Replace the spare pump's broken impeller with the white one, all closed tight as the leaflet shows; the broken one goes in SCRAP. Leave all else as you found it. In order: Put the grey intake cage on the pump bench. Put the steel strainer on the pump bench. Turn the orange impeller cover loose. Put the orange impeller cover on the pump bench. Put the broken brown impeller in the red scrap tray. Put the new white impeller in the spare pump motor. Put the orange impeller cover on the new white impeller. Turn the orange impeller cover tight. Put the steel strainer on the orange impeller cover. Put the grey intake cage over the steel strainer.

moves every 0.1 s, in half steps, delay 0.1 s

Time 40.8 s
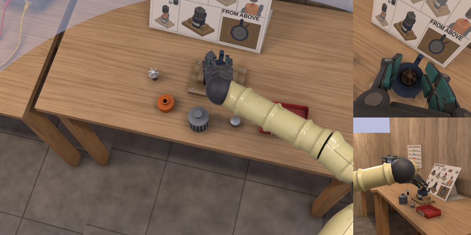C568 R510845436498569572600500503054e602791316

R498500499500500500470
hold
hold
hold
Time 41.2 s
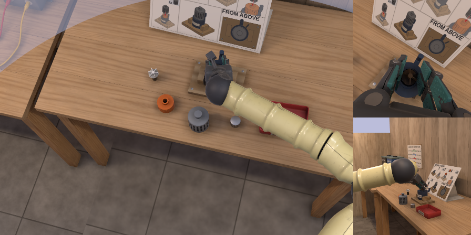C568 R510846436498569572600500503034e602791316

R500496500
R500476500
R501456498e499478495
R502444497e500476493
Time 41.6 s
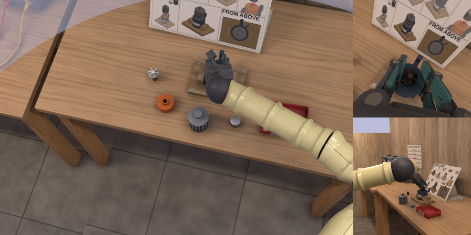C568 R510842436498569572600500503033e602789316

R509446494e506474487
R532456478500502500500e523476470
R557474457500506500500e542484451
R574488444499508502500e555494437
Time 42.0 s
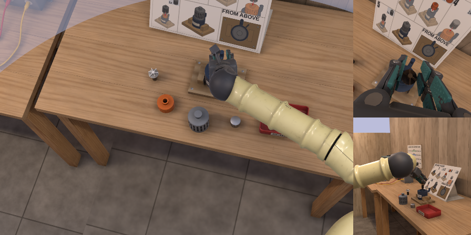C568 R515832432499569572600499501033e604784312

R580500441499508502500e559498431
R581508440498508499500e557502429
R582514438498510499500e555508428
R582520438498510499500e555514426
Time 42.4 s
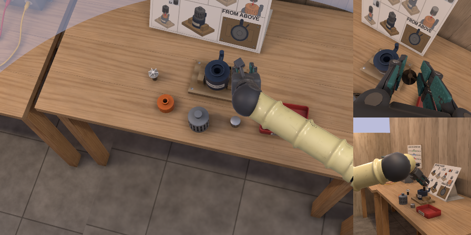C568 R532832419504569572600500495033e617784297

R582524438500510500500e551516424
R580528439500510500500e547518423
R579532440498510499500e544520424
R575540443497508501500e540526426
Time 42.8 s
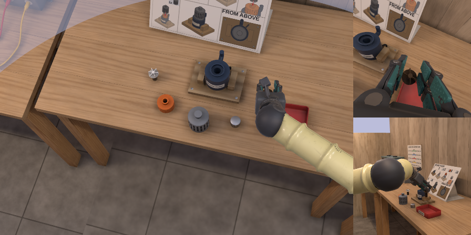C568 R550838406509569572599500488033e628787280

R569544448500506500500e536528430
R548550464500504500500e525530452
R527556479e515532476
R511558493e509532494
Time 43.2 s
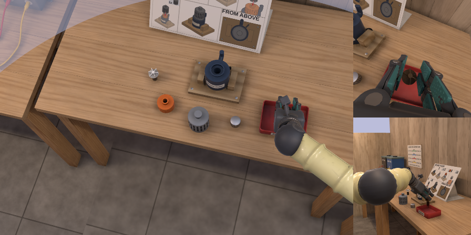C568 R563848397511569571599500484033e636793266

R501552498e501526505
R498542499e501524505
R498528499
hold
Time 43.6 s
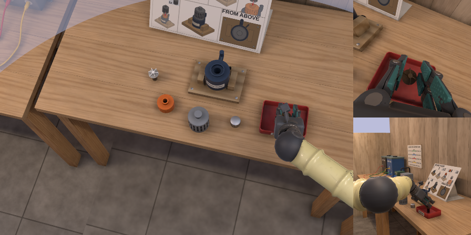C568 R564858396511569571599500484033e637799266

R500502500
hold
hold
R500500500500500500518
hold
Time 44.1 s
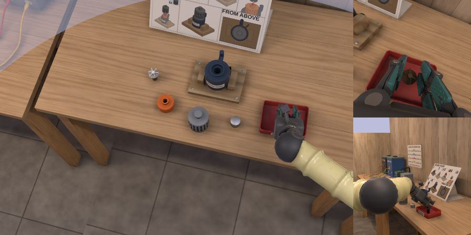C568 R564859396511569571599500484033e637800266

hold
hold
R498496499
R495482492
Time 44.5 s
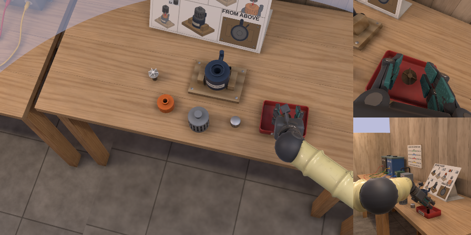C568 R564859396511569571599500484051e637800266

R488464485
R463454491e493478512
R436456508500496500505e480476540
R415468523498492499500e471476562
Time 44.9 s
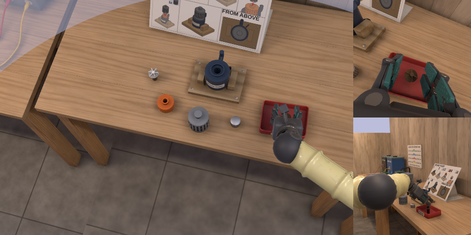C568 R561852394511569571599500484051e636797266

R406476531498490499500e463478576
R403484537500490500500e457484582
R401488540500490500500e455488581
R401492540500490500500e450490582
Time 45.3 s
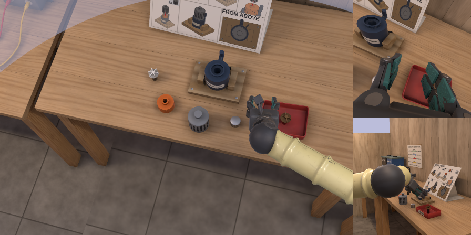C568 R541847400507570571600500490056e629792281

R402494541502490501500e451492576
R404496542502488501500e448496574
R404498542500488500500e443498573
R404500542500488500500e443500571
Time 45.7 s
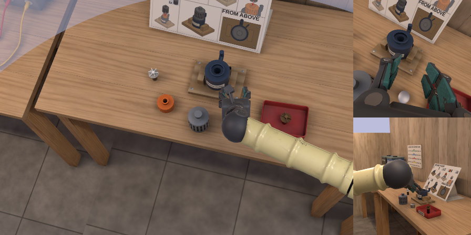C568 R520846409501570572600500498056e617790299

R404500542502490501500e439502568
R404500542502490501500e435504568
R404502542500488500500e435504564
R406504543500488500500e432506562
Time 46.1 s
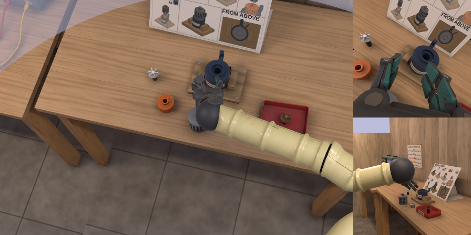C568 R499846418496570572600500506056e604790314

R406506543502490501500e429508559
R404506542502490501500e428510557
R404504542502490501500e424512555
R409506541502492501500e426510548
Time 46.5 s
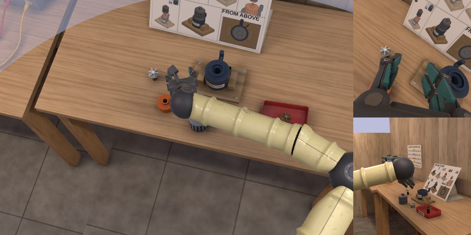C568 R478847427490570571599500514056e588791327

R417506536e430506542
R437504527e442508533
R456504518501498498500e461506521
R480502509
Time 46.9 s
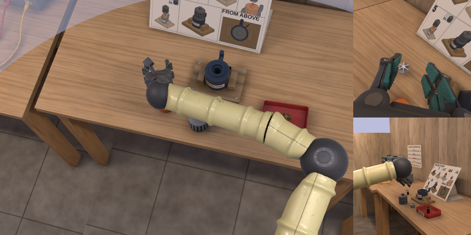C568 R460848435487570570598500517056e572793337

R495500501502500501500
hold
hold
R496510514
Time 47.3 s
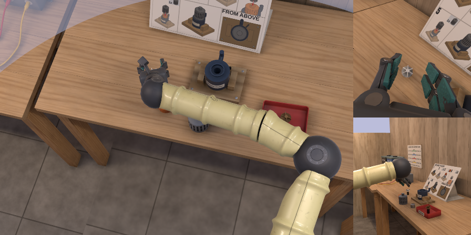C568 R457849436487569571598500518056e570793338

R491524527
R488538528e479530515
R491544523e485534512
R495538511e490526508
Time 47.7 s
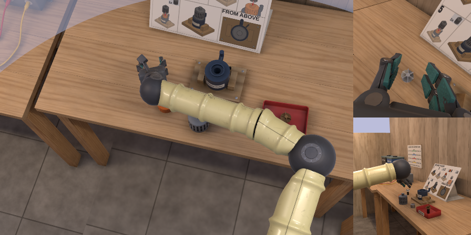C568 R455853440487570571598500518056e567797340

R498526503e498518503
R498512499
hold
hold
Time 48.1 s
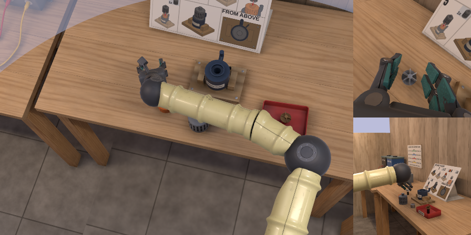C568 R455859442487569571598500518056e566801341

R500500500500500500468
hold
hold
hold
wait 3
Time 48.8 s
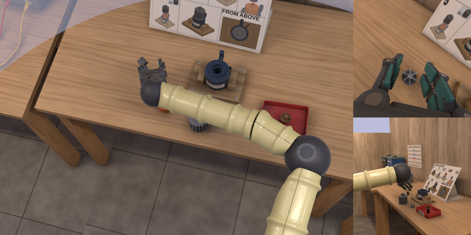C568 R455860442487569571598500518040e566801341

hold
R500496500
R500480500
R500462500
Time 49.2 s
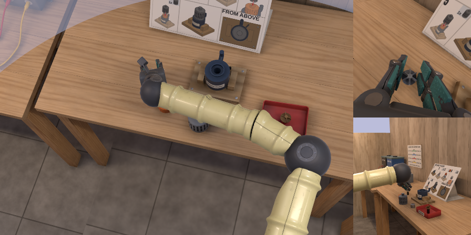C568 R455859442487569571598500518033e566801341

R501458498e499478497
R500466500e502486497
R500482500e501492498
R500492500
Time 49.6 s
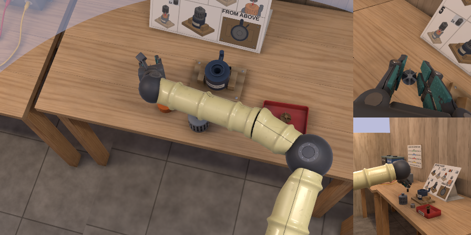C568 R455852442487569571598500518033e566796341

hold
hold
R513480498
R530458497500502500500e520476486
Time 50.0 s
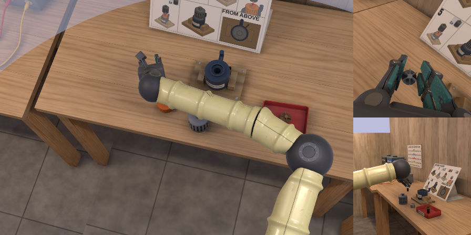C568 R455851442487569571598500518033e566795340

R558444493500506500500e542472474
R582446489500508500500e556472466
R598450489500508500500e568472457
R602458487498510499500e568476455
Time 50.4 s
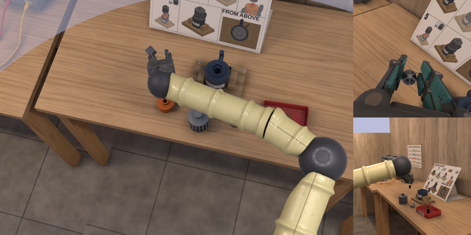C568 R466841441490569572599500514033e574790335

R603466488498510499500e567482452
R606470487500510500500e565484451
R611476488500510500500e567488447
R606488487500508500500e565496448
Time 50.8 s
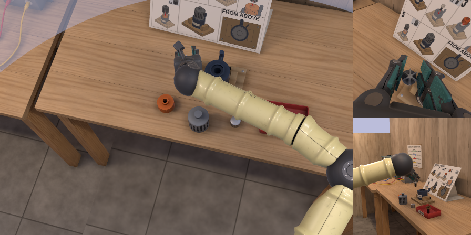C568 R489833438495569572600500507033e589785325

R588508490498506499500e550508460
R565524493498504499500e539516470
R533530496
R510528499
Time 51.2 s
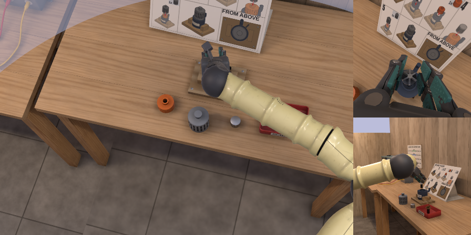C568 R509833436498569572600500503033e601787316

R500524500
R498518499
R498510499
hold
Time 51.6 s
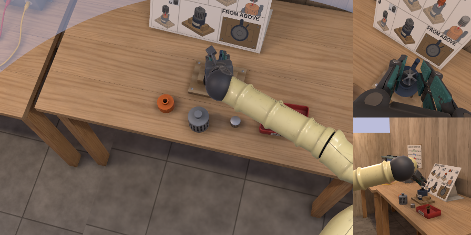C568 R510839436498569572600500503033e602788315

hold
R500500500
R500502500
R500510500e504514500
R500520500
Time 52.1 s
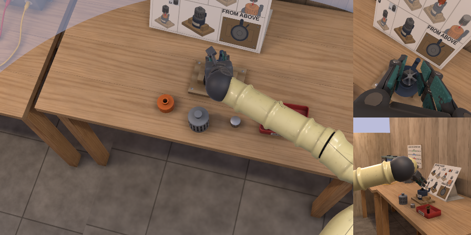C568 R510839436498569572600500503033e602789315

R500526500
R498522499
R498518499
R500514500500500500517
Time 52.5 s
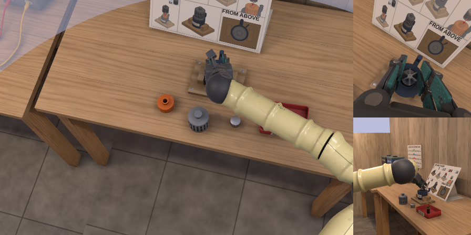C568 R510844436498569572600500503033e602792316

hold
hold
hold
R499496497
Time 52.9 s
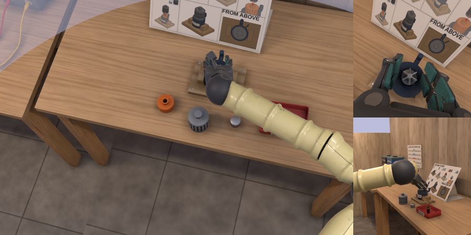C568 R510846436498569572600500502051e602792316

R497480489e503494495
R493464477496498500529e502482492
R473464467484494500500e491468499
R450480463472492499500e472464516
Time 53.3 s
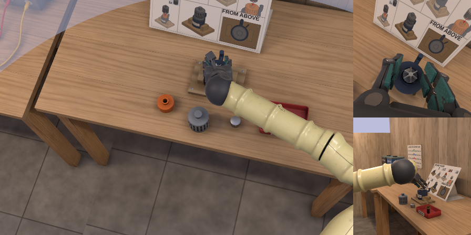C568 R509842433498570571600500503053e603791315

R430506464463488496500e451472534
R421522468456486494500e435484549
R417534471452486494500e428500557
R418540473452484494500e420510561
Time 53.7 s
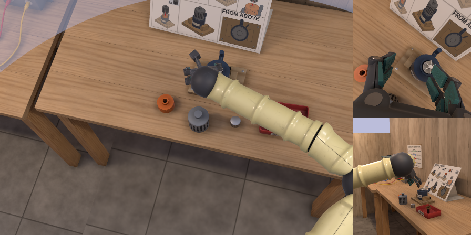C568 R496842426495586551599499512079e594785321

R418542473453484492500e413516562
R420542474454486491500e407520560
R421540475459486491500e407524556
R425536477465488493500e411526549
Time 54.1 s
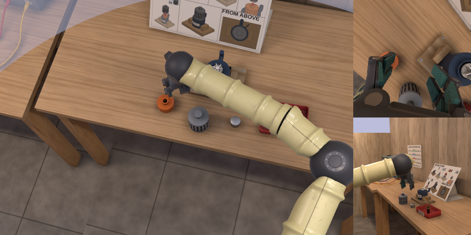C568 R479851419497598518597499523079e576788334

R442528481477492495500
R459518487
R479506492
hold
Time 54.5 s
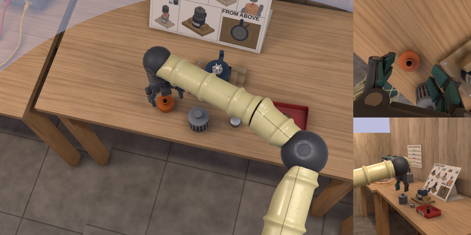C568 R466857415500600500596500529080e562792341

R500500500
hold
R500504500
R500520500
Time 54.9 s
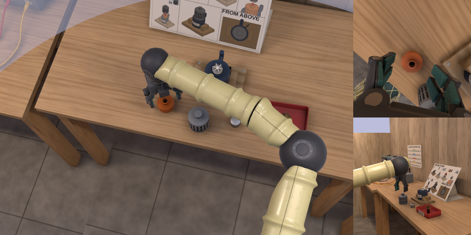C568 R465857415500600500596500529080e561792342

R497538501
R499552502e499530506
R500556500e501534505
R500546500e499528506
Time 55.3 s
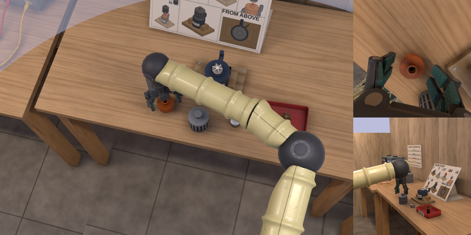C568 R465866415500600500596500529079e561795342

R498528499
R499514497
hold
R500500500
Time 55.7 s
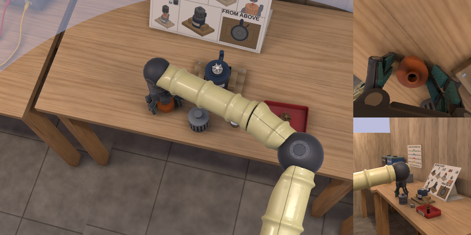C568 R465872415500600500596500529080e561799343

R500500500500500500468
hold
R500498500
hold
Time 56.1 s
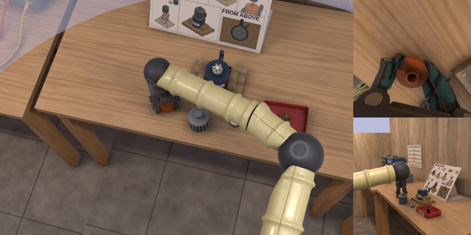C568 R465872415500600500596500529056e561799343

R498496499
R500480500
R500462500
R500458500e499482497
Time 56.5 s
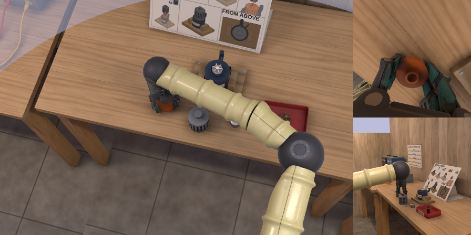C568 R465869415500600500596500529056e561798343

R500466500e498488499
R500482500e497492501
Re500498500
hold
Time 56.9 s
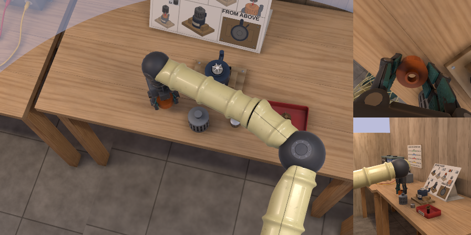C568 R465863415500600500596500529056e561795342

hold
R507476504500502500500
R518452509500504500500
R543438517500510500500e520474486
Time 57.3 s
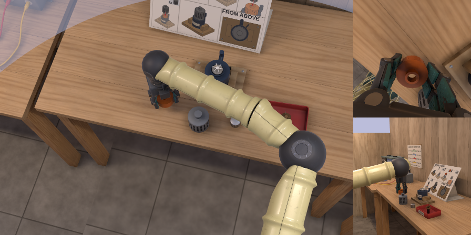C568 R466860416500600500596500528056e561794342

R566438526500516500500e529476483
R580442535500518500500e530476481
R586450536500518500500e530478481
R591460539498520499500e530486481
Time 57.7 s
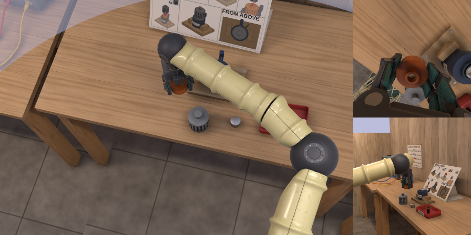C568 R480847422500600500599500517056e567788338

R594466541498520499500e527488483
R596478542501518498500e526494485
R594490539501516498500e524498487
R573510530501510498500e522512490
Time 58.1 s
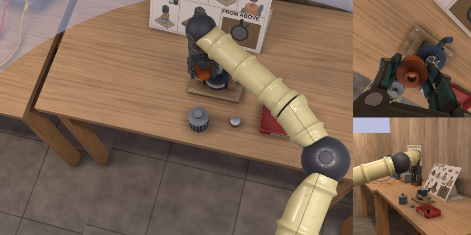C568 R501841431500600500600500503056e573785335

R549528520501504498500
R522536511
R505532503
R498526499
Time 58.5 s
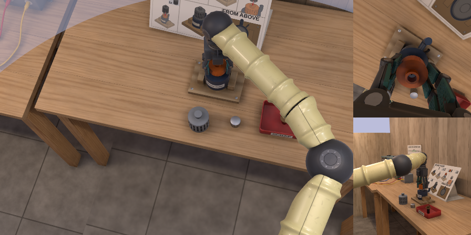C568 R510846435500600500600500500056e576789334

R500520500500508500500
R501512498500544500500e503504499
R501510498500584500500e501498498
R501510498499602502500e499490497
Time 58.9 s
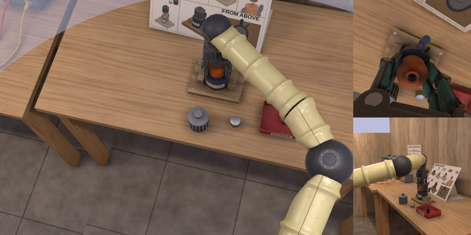C568 R510849435501600500597500477056e576790334

R501510498499604502500e500488496
R501508498500606500500e500488496
R501508498500606500500e498484496
R501508498499606502500e498482496
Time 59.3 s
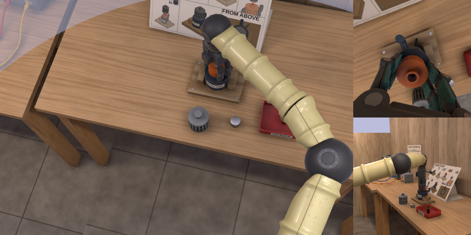C568 R510849435500600500552500415056e575786334

R501508498500606500500e499484495
R501508498500604500500e495482497
R501508498500604500500e495482497
R501508498500606500500e493476496
